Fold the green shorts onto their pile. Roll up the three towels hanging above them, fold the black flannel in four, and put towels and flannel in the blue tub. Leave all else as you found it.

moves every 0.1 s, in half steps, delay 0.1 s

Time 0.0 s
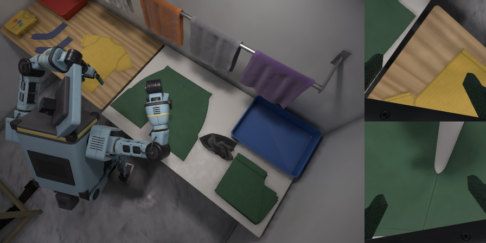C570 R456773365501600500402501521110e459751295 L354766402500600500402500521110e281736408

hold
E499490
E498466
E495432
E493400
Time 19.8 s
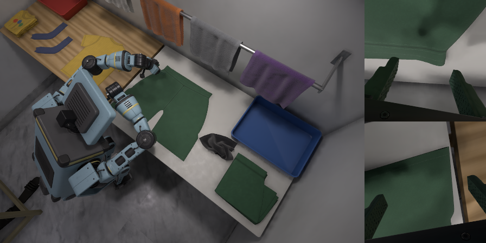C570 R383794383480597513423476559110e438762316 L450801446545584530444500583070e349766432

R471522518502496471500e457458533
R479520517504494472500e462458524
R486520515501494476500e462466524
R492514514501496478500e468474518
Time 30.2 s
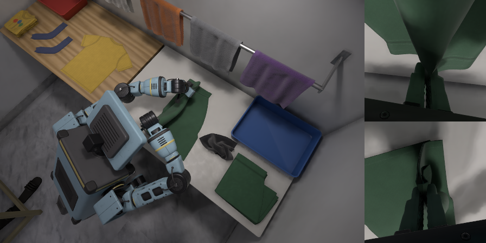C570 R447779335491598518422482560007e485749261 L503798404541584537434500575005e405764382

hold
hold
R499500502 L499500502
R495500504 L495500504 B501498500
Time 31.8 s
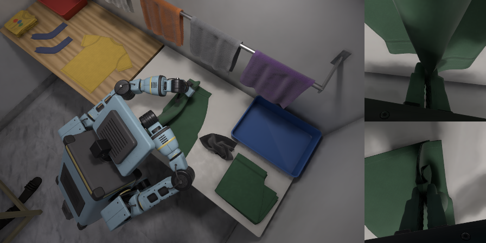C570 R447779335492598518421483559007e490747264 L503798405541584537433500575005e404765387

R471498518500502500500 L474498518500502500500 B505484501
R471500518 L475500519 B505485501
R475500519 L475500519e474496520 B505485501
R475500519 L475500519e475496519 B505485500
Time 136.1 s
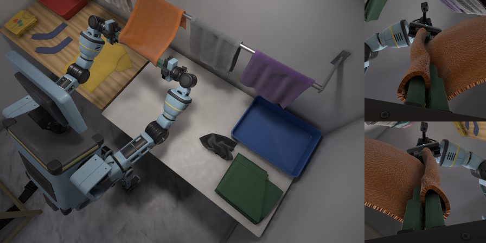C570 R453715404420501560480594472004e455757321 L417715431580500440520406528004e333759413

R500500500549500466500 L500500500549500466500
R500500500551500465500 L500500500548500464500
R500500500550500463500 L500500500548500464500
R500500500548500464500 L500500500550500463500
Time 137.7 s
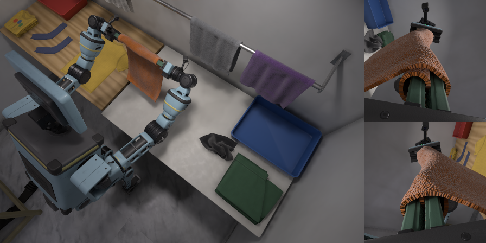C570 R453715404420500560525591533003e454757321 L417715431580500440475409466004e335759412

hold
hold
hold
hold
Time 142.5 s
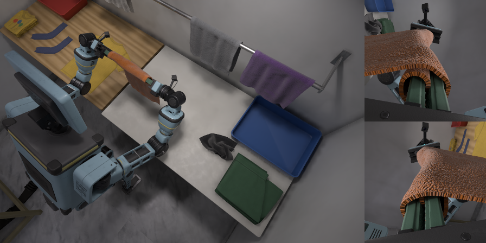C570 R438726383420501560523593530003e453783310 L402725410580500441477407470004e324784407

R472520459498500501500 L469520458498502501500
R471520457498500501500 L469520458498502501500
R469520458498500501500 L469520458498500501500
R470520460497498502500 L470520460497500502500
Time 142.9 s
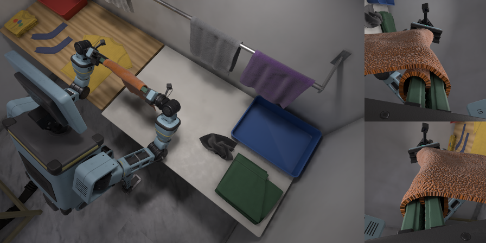C570 R430731373421501561523593529003e450794302 L394730400580500441479407471004e318794403

R472520459 L470520460
R472520459498500501500 L470520460
R473518460498500501500 L473518460498502501500
R484510475 L482510476
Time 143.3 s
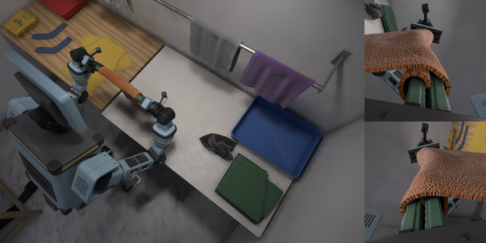C570 R425734366420501561521594527003e448799297 L388734393580500440479406472004e314799400

R494504492 L494504492
L500502500500500500500
hold
hold
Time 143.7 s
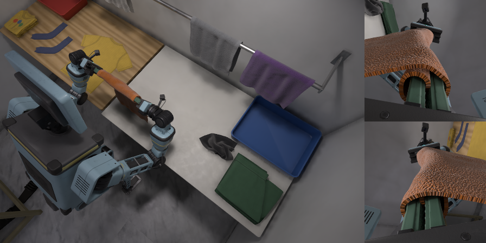C570 R423735364420501560521594527003e447801295 L387735390580500440480406473004e312801398

R500498500 L500496500
R500488500e504488495 L500486500e492486506
R500470497e506470491 L500472500e485468506
R499454496502500499500e506454491 L497456500502500499500e485452506
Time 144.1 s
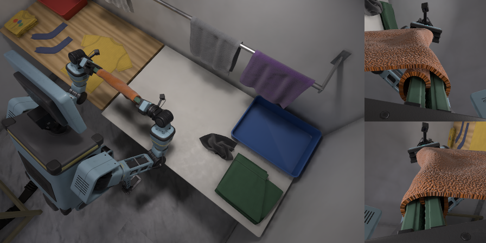C570 R423732364420501560521594527003e448798294 L387732390580500440480406473004e311798399

R499446498e505446494 L497446500e490444507
R500446500e504446495 L499444498e492444506
R500452500e501450494 L500452500e493448500
R500458500e497454492 L500458500e492452496
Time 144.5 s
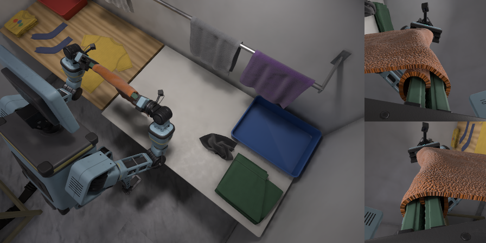C570 R423722363420501560521594528003e449789294 L387721390580500440479406472004e309789400

R500460500e496454491 L500460500e492454493
R500462500e493454490 L498462501e491454492
R501472502e488460487 L500474503e486460485
R502490503498500501500e485474484 L502490503498500501500e487474482
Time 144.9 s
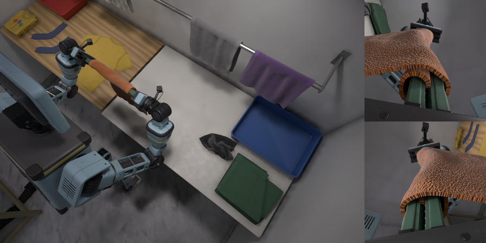C570 R423712363420500560521594528003e447776291 L387712390580500440479406472004e307776398

R502504503 L502504503
hold
hold
hold
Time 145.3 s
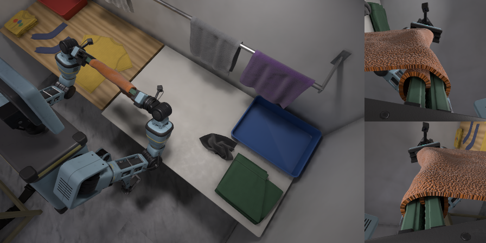C570 R423713364420500560521594527003e446776290 L387713391580500440480406473004e306775396

hold
hold
B501497500
B502492500
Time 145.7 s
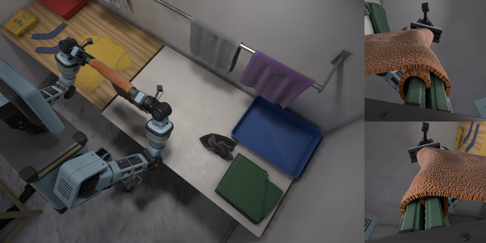C570 R423713364420501560521594527003e446775290 L387713391580500440480406473004e306775397

R503500498 B503486500
B504480501
B506475501
B507470501
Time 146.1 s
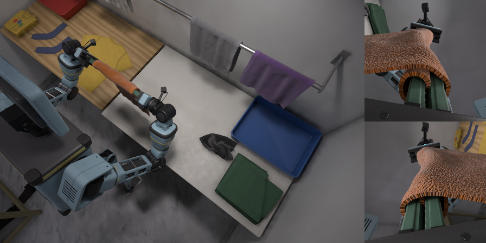C570 R429713361420501560521594527003e451775288 L393713388580500440480406473004e311775394

B507467501
B508466501
B508465501
B508465501
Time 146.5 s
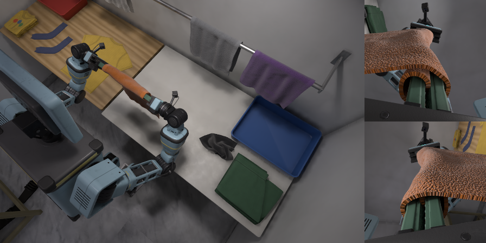C570 R444713354420501560521594527003e467775281 L408713381580500440480406473004e327775387

B507467502
B507470501
B506474501
B505480501
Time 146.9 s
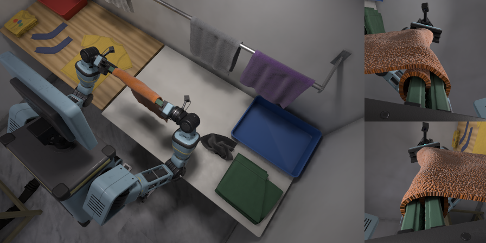C570 R455713349420500559521594527003e477775277 L419713376580500441480406473004e336775382

B503485501
B502491500
hold
hold
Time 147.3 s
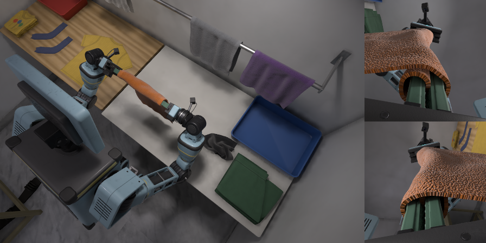C570 R461713347420500559521594527003e484775274 L424712374581500441480406473004e343775379

hold
hold
hold
hold
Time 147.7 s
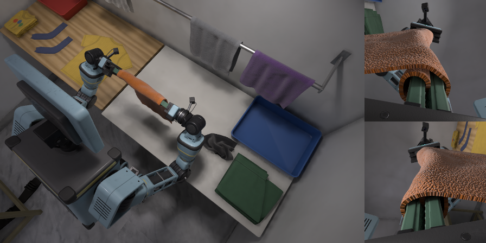C570 R460713347420500559521594527003e484775274 L424712374581500441480406473004e342775379

hold
hold
R500500500
E500508
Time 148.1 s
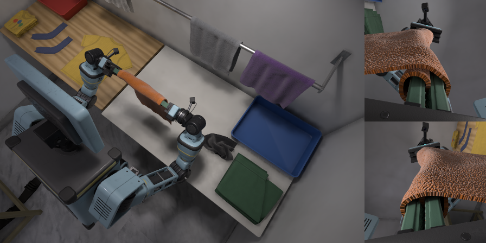C570 R460713348420501559521594527003e484775274 L424713374581500441480406473004e343775379

L500500500 E500530
E500561
E500586
E500593
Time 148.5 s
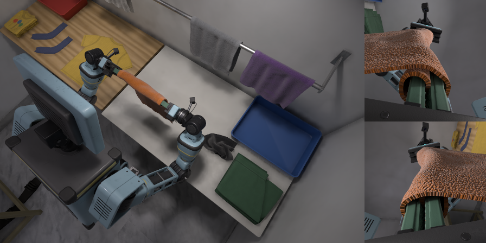C570 R460713348420501559521594527003e484775274 L424713374581500441480406473004e343775379

E500577
hold
hold
hold
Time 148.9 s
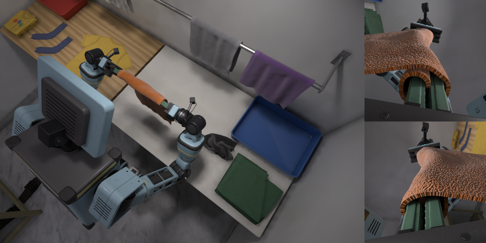C570 R460713348420500559521594527003e484775274 L424713374581500441480406473004e343775379

hold
hold
hold
hold
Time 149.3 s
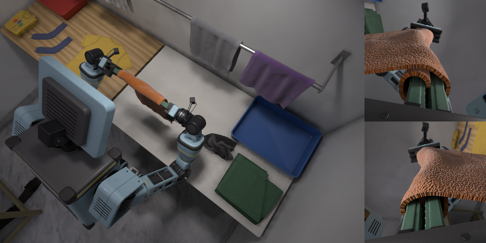C570 R460713348420500559521594527003e484775274 L424713374581500441480406473004e343775379

hold
hold
hold
hold
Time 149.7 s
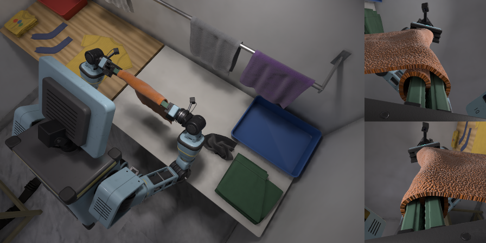C570 R460713348420500559521594527003e484775274 L424713374581500441480406473004e343775379

hold
R488508484 L489508485
R478514469 L478516469
R474518462 L471518464
R474516462498500501500 L472516466
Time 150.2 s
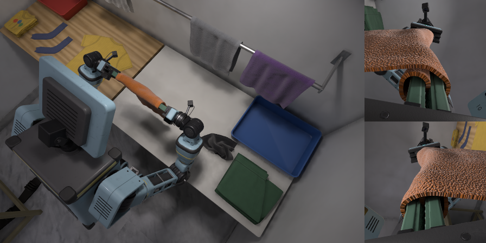C570 R457715343420501559521594527003e482778271 L421715370581500441480406473004e340778378

R473518463 L475518466498502501500
R474518464 L474518464
R476518463 L473518463
R474518462501500502500 L474518464
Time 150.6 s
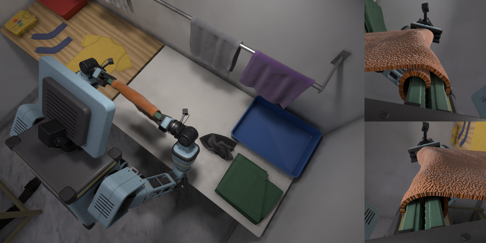C570 R451719335420500560520594526003e478784263 L414719361580500440480406474004e333784372

R473518463 L474520464
R474518464498500501500 L472520466
R479520468 L476522470498500501500
R483524473498500501500 L481524474497500502500
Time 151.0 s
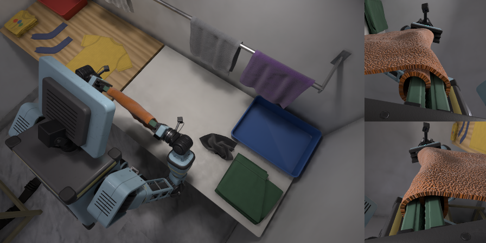C570 R445723328420500560519595526003e475788257 L409723355580500440480406474004e329787368

R483526477498500501500 L483526477
R483526477497500502500 L483528477497502502500
R482526476 L482528476
R485528479497500502500 L483528480497500502500
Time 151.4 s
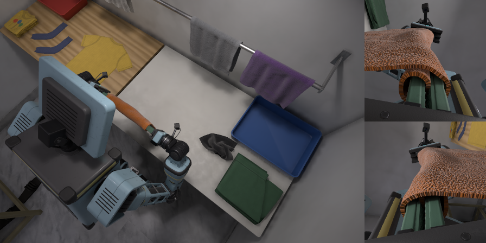C570 R442729323420500560518595524003e470792250 L406729350580500440482405476004e323791361

R498532494497500502500 L495532496
R511538512497500502500 L509538513497500502500
R517542523497500502500 L515542521495502504500
R517540523495500504500 L517540523496500505500
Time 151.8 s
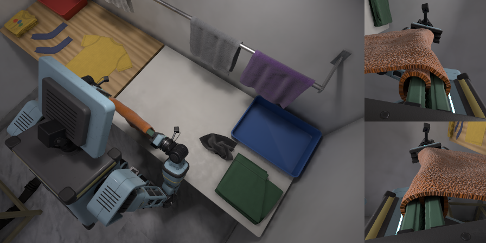C570 R442736323420500560516596522003e465795244 L406736350580499440483404478004e319794355

R517536523 L517536523498500504500
R518530524495500504500 L518532524497500502500
R519530526495500504500 L517530527495500504500
R519528526495500504500 L517528527494500505500
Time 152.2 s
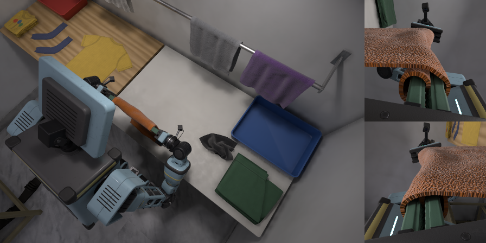C570 R445744328420499560514597519003e462796244 L409744355580500440485403481004e319795353

R518528524494500502500 L519528526495500504500
R518528524494500502500 L519528526495500504500
R520528525495500504500 L517528527495500504500
R519530526495500504500 L517530527496498505500
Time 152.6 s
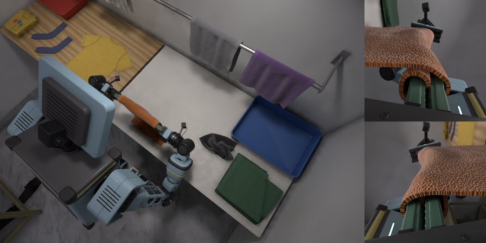C570 R449750333420500560512598516003e463796246 L414750360580500440488402485003e321795353

R520532527494502502500 L520532527498498507500
R521534529491502501500 L521534529496498508500
R522534531490504500500 L521534529496496508500
R522534531490504500500 L522534531497496510500
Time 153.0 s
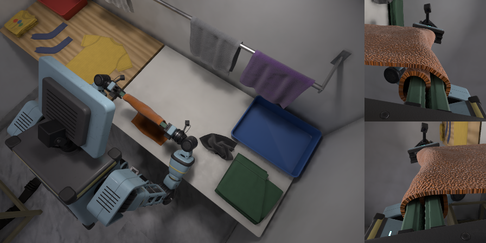C570 R454757339420502561510599510003e463796248 L418757366580502441493401488003e323795354

R522534531490504500500 L522534531497496510500
R522534531490504500500 L522534531497496510500
R522534531491504501500 L522536531496496508500
R521534532491502501500 L522534531496496508500
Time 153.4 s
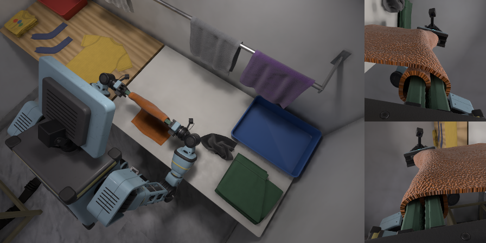C570 R459764346422506563510599503003e465795251 L423764373582506443500401490003e326794357

R521534532490502500500 L521534529495496511500
R521534529490504500500 L521534529497496510500
R521534529490504500500 L522536531497496510500
R520536530488504501500 L522534531497496510500
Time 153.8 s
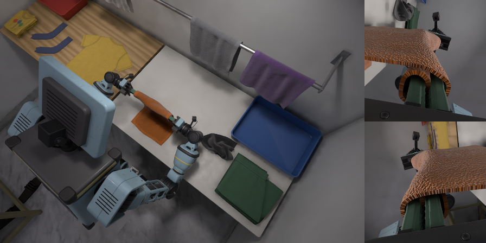C570 R464773353424510564509599495003e468793256 L429773380583510445508401493003e330792360

R521534532490504500500 L521534532497496510500
R521534532491504501500 L521536529497496510500
R521532532490506500500 L522534531497496510500
R522534531488506501500 L522532531497494510500
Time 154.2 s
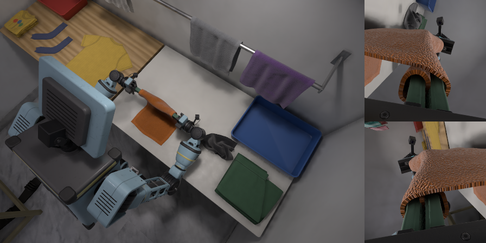C570 R468779359425514565508599488003e469791260 L433779386583514446514401495003e333791362

R524532532488506501500 L522530531495492511500
R521532532490508500500 L522532531495492511500
R521530532490508500500 L524530532497492510500
R522532531488508501500 L524532532497492510500
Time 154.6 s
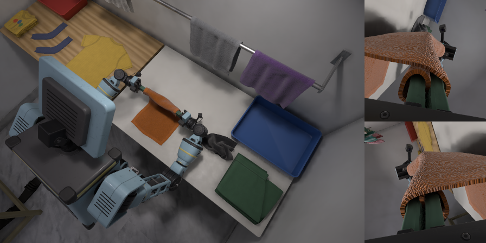C570 R473786366428518567507598480003e471789265 L438786393585519450521402499003e338788365

R524530532490508500500 L522532531495492511500
R521532532490508500500 L524532530495492511500
R521532532489506498500 L522530531497492510500
R521532532487506499500 L522530531497492510500
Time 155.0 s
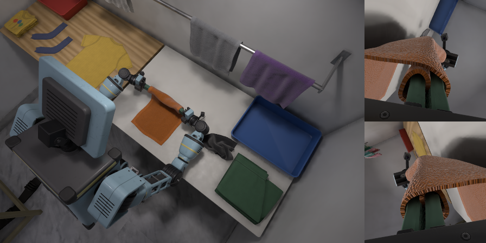C570 R478793373432523569505596472003e472786270 L444793399586524454528404503003e343786368

R524530532488508501500 L524532532497492510500
R521532532490508500500 L522532531495492511500
R521532532490508500500 L522530531495492511500
R522532531488508501500 L522532531497492510500
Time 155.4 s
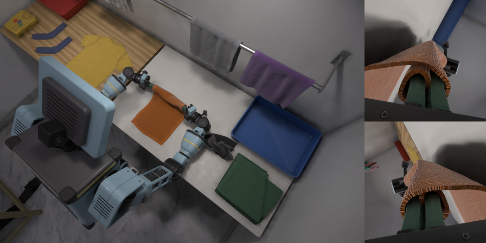C570 R483800380435529571503593465003e474782277 L448799406586529458535407508003e349782371

R524530532488508501500 L524532532497492510500
R520530530490506500500 L521530529497494510500
R513518518494504499500 L513518518498496507500
R505506506
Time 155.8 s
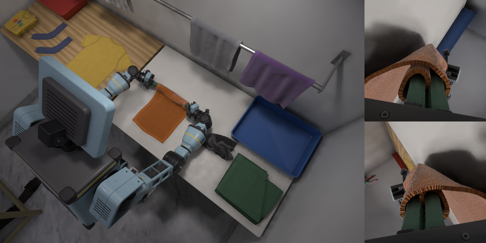C570 R488806387439534572500591458003e476774286 L454806412586533462541409512003e358774375

hold
hold
L498500501501500502500
hold
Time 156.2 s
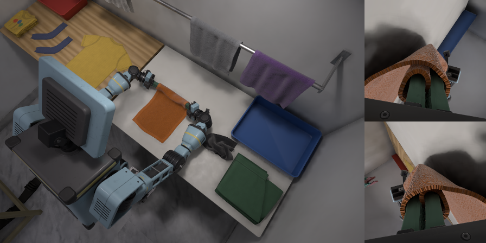C570 R488806387439534572500591458003e476774286 L453806412586534462541410512003e357774375

R501504502496500498500 L501504502502500503500
R501512504491500491500 L504510502504500509500
R502516506487500489500 L506514505505500514500
R503516508487500489500 L506518505506500515500
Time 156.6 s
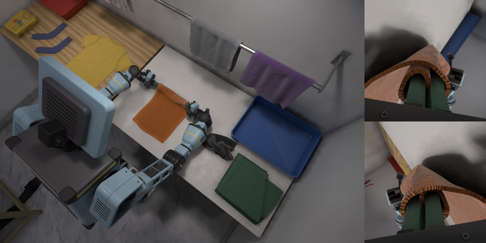C570 R488808387440539570504589454003e476774287 L454808413584539463545411510003e358774375

R503516508487500489500 L506516505507500517500
R503516508486500488500 L506516505507500517500
R504512505490500490500 L504512505505500514500
hold
